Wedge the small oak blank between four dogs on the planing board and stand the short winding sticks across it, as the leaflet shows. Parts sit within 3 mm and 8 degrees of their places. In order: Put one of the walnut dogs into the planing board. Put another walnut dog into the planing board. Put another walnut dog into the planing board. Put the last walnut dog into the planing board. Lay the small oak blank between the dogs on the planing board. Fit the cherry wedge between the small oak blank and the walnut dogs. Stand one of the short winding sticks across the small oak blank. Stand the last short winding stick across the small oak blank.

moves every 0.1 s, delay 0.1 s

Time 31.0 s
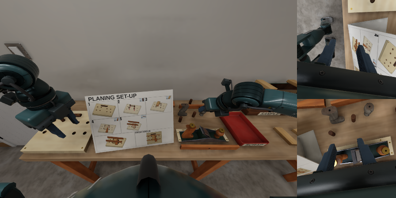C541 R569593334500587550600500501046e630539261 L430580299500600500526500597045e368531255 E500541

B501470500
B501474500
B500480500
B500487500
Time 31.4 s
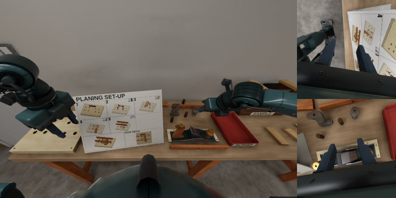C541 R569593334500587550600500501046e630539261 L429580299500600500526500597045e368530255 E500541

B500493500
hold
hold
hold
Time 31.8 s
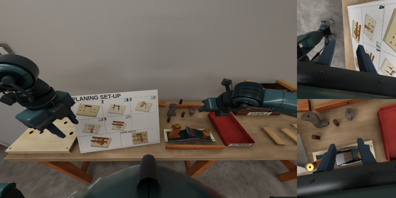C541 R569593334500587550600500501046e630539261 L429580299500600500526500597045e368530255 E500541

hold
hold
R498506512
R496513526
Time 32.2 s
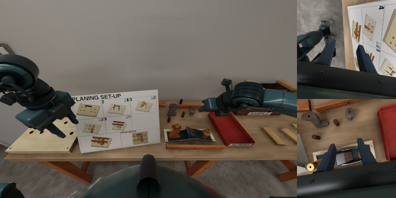C541 R569593334500587550600500501046e630539261 L430580299500600500526500597045e368530255 E500541

R496516537
R496516545
R496515548
R496514549
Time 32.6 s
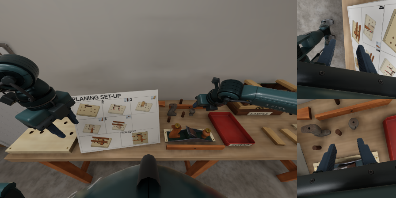C541 R567600349500587550600500501046e624540273 L430580299500600500526500597045e368530255 E500541

R497512549e477501532
R497511549e475503530
R497509550e472507530
R497511549e469508530
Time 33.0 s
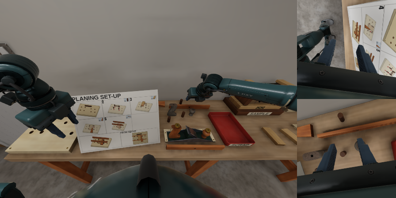C541 R566606370500587550600500501046e614542287 L430580299500600500526500597045e368530255 E500541

R498515548
R498518544501501500500
R499521529
R500523515
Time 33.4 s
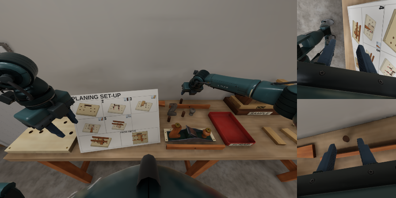C541 R564612391500587550600500500046e600546299 L430579299500600500526500597045e368530255 E500541

R501514506
hold
hold
hold
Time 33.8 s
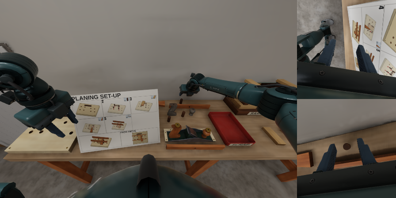C541 R564618395500586550600500500046e595550301 L430579299500600500526500597045e368530255 E500541

R498509501
R496517502
R496522501
R497521501
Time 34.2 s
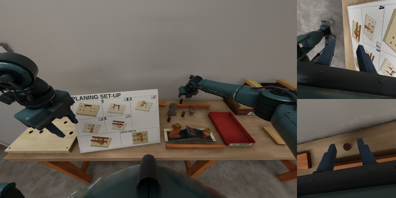C541 R563623395500586550600500500046e594552302 L430579299500600500526500597045e368530255 E500541

R499520500
R499516500
R500509500
hold
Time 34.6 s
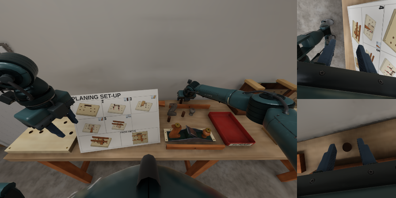C541 R562630395500586550600500500046e591556302 L430579299500600500526500597045e368530255 E500541

R500500500
R499500500500500500460
R500500500500500500460
R500500500500500500460
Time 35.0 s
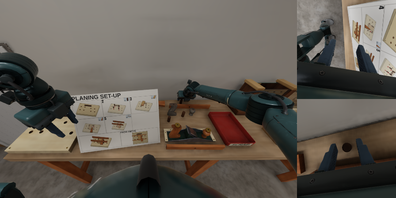C541 R562631395500586550600500500037e590557303 L430579299500600500526500597045e368530255 E500541

hold
hold
hold
hold
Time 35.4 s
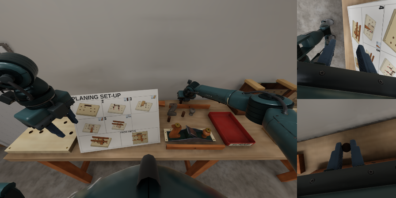C541 R562631395500586550600500500018e590557303 L430579299500600500526500597045e368530255 E500541

hold
R500487500
R500472499
R501459494
R500455486
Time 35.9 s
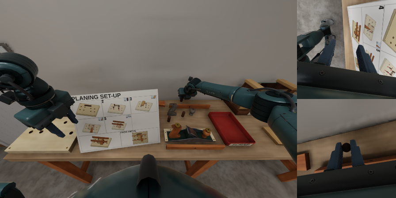C541 R562623395500586550600500500018e592553302 L430579299500600500526500597045e368530255 E500541

R502462472499500500500
R503473458
R504479451
R504481449
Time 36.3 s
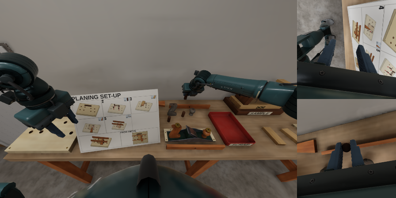C541 R563607381500586550600500500018e605544295 L430579299500600500526500597045e368530255 E500541

R503482449
R503482449
R504481450e523490469
R504480450e521490468
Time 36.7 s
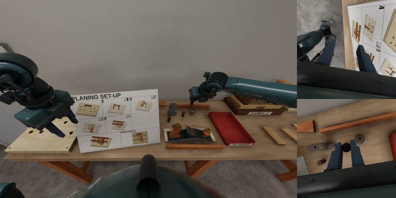C541 R565599359500586550600500500018e618540282 L430579299500600500526500597045e368530255 E500541

R504478451
R504477452
R505474454
R505472457
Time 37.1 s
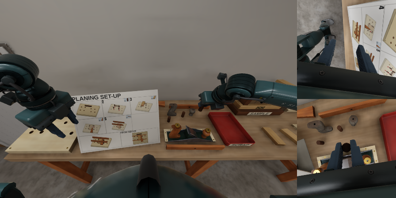C541 R567589337500586550600500500018e627537267 L430579299500600500526500597045e368530255 E500541

R505474465
R504480475
R502489487499499500500
hold
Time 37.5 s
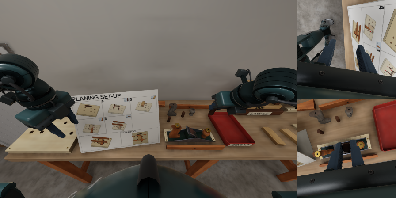C541 R569579324500587550600500500018e632536255 L430579299500600500526500597045e368530255 E500541

hold
R500500501
hold
B500498500
B500494500
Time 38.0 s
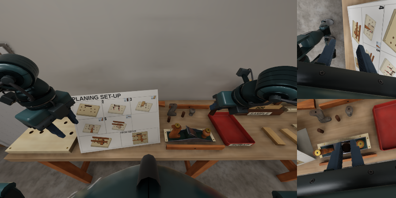C541 R569578324500587550600500501018e632536254 L430579299500600500526500597045e368530255 E500541

B500488500
B500483500
B500479500
B500476500
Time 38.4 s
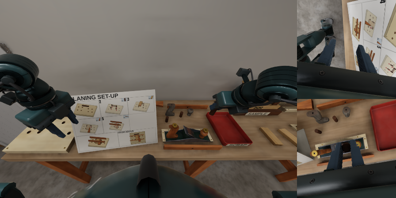C541 R570578324500587550600500501018e632536254 L430579299500600500526500597045e368530255 E500541

B500473500
B500470500
B501467500
B501465500
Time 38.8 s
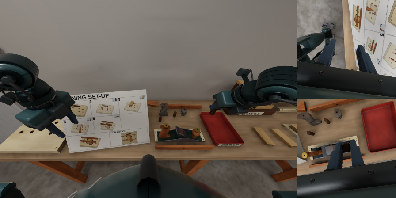C541 R569578324500587550600500501018e632536254 L430579299500600500526500597045e368530255 E500541

B500463500
B500463500
B500464500
B500464500
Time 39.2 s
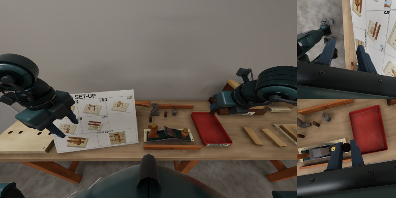C541 R569578324500587550600500501018e632536254 L429579299500600500526500597045e368530255 E500541

B500465500
B500467499
B500469499
B501472500
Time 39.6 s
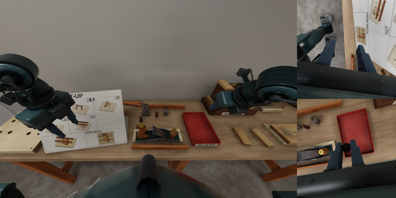C541 R569578324500587550600500501018e632536254 L429579299500600500526500597045e368530255 E500541

B501476500
B500480500
B500484500
B500488500
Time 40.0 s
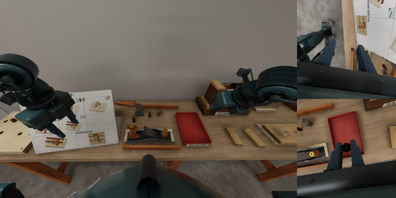C541 R569578324500587550600500501018e632536254 L429579299500600500526500597045e368530255 E500541

B500493500
hold
hold
hold
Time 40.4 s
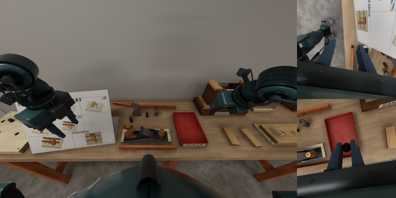C541 R569578324500587550600500501018e632536254 L429579299500600500526500597045e368530255 E500541

hold
hold
L513504506
L526508512
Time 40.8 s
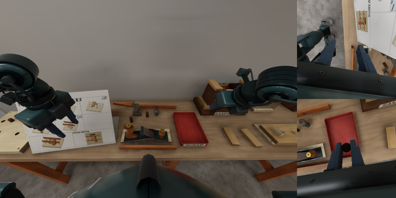C541 R569578324500587550600500501018e632536254 L430579299500600500526500597045e368530255 E500541

L537512519
L543514524
L544514528e534487550
L543513530
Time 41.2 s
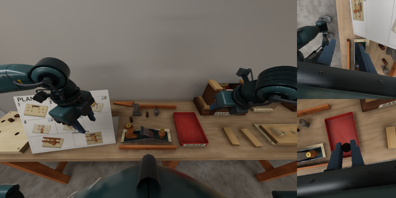C541 R569578324500587550600500501018e632536254 L444584306500600500526500597045e377525273 E500541

L541512532
L539512535
L538512537
L536511538
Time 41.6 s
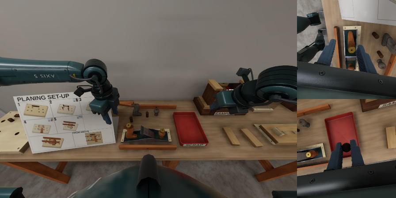C541 R569578324500587550600500501018e632536254 L463590320500600500526500597045e394523292 E500541

L535511540
L535511541
L534510540e544507520
L534511540
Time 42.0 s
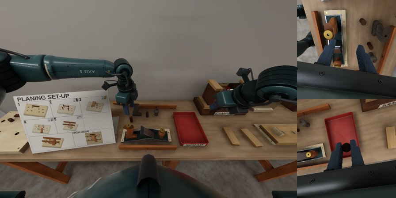C541 R569578324500587550600500501018e632536254 L478595337500600500526500597045e412527304 E500541

L533515539
L532521537500500500500
L525530531
L518539523
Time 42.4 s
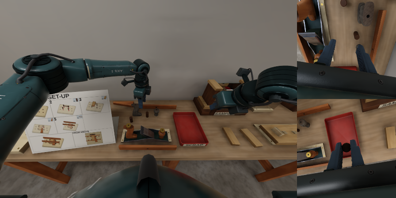C541 R569578324500587550600500501018e632536254 L493602354500600499526501597045e433533311 E500541

L509539513
L503531506
L499517502
hold
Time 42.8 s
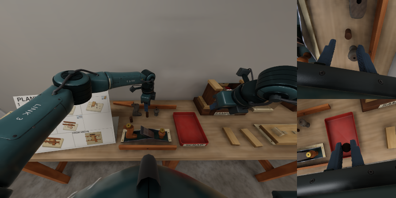C541 R569578324500587550600500501018e632536254 L499618360500600499526501597045e444544312 E500541

hold
hold
hold
hold
L501513502500499500500
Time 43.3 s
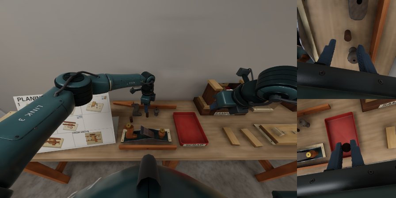C541 R569578324500587550600500501018e632536254 L499619360500600500526500597045e444544312 E500541

L502526503
L502529502
L500525501
L500515500
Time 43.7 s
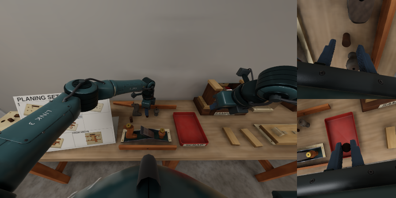C541 R569578324500587550600500501018e632536254 L499629361500600500525500597045e447550311 E500541

hold
hold
L500499500500500500460
L500499500500500500460
L500500500500500500460
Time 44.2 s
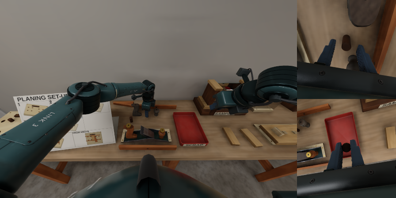C541 R569578324500587550600500501018e632536254 L499631361500600500525500597045e448552311 E500541

L500500500500500500464
hold
hold
hold
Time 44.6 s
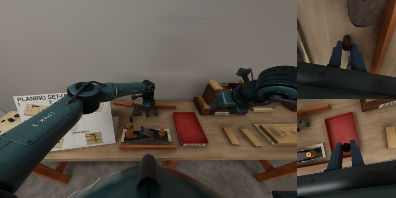C541 R569578324500587550600500501018e632536254 L499631361500600500525500597018e448552311 E500541

hold
L500487500
L500472500
L499459500
L499452498500501500500
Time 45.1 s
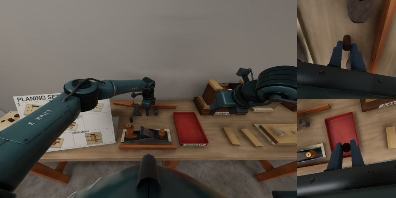C541 R569578324500587550600500501018e632536254 L499625361500600500525500597018e447549311 E500541

L494451490500504500500
L488455481500507500500
L482462473500510500500e463470495
L477468466499513500500e459474492
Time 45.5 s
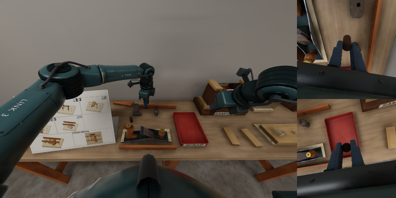C541 R569578324500587550600500501018e632536254 L496605357500600501531499595018e437536312 E500541

L475475461499515500500e458479489
L474478460499515500500
L474479459499515500500
L473479459499516500500
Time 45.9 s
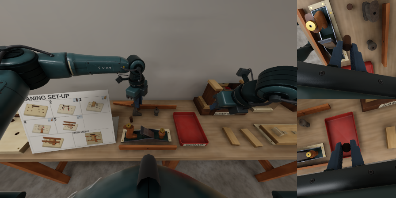C541 R569578324500587550600500501018e632536254 L486592341500600501550499587018e419526307 E500541

L471480460499516500500
L469482461499517500500
L465486464499517501500
L461491467499518501500e460498470
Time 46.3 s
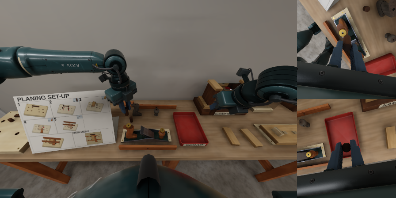C541 R569578324500587550600500501018e632536254 L473583323501600501569499572018e402521298 E500541

L457496470499518500500e459503465
L454501475499517500500e460510462
L451507480499517501500e461516459
L451511485499517501500e466517457
